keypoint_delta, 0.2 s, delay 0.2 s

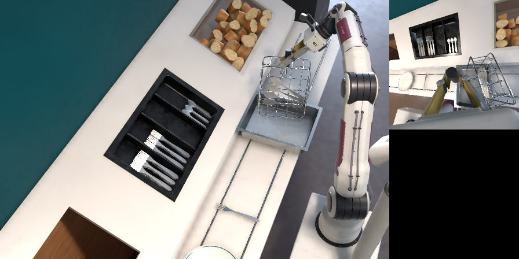R 278 1209 1332, -67 74 0, 20 18 96, 20. Camera 1643, -5 77 64, 100 6 0

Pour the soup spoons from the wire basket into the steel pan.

R498526454513512543501496504
